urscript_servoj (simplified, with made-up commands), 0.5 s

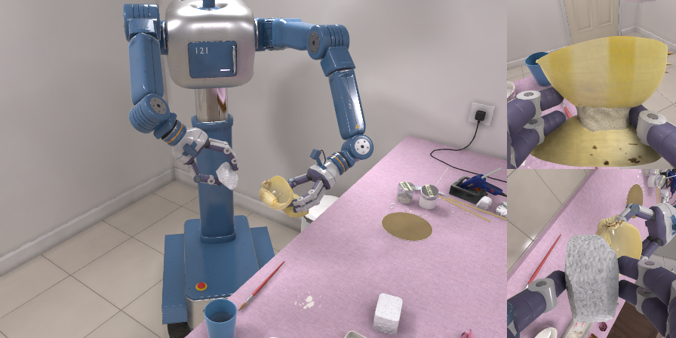R joints 116 -6 58 53 -66 -118, 677 -9 287, -1 70 -71, -9 71 70, 40, tips 0 -29 146, 12 28 147, -12 28 146. L joints 104 16 67 -102 64 121, 687 161 197, 34 -85 -41, -94 -32 -13, 52, tips 0 38 145, 12 -32 147, -12 -30 147. Torso joints 794. Camera 1674 -74 835, -87 12 -48, 14 99 0
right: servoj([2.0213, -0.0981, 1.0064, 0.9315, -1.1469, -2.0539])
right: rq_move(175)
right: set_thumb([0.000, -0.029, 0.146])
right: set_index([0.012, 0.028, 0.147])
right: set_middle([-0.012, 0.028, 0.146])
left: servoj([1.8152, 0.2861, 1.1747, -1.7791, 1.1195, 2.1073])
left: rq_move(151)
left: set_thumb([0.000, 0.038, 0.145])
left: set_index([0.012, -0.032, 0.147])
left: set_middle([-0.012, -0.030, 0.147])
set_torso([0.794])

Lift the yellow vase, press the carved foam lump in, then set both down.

right: servoj([2.0226, -0.0987, 1.0096, 0.9324, -1.1474, -2.0541])
right: rq_move(181)
right: set_thumb([0.000, -0.026, 0.146])
right: set_index([0.012, 0.027, 0.147])
left: servoj([1.7186, 0.1283, 0.8676, -2.0416, 1.2278, 2.3358])
left: rq_move(181)
left: set_thumb([0.000, 0.008, 0.136])
left: set_index([0.012, -0.005, 0.139])
left: set_middle([-0.012, -0.006, 0.140])
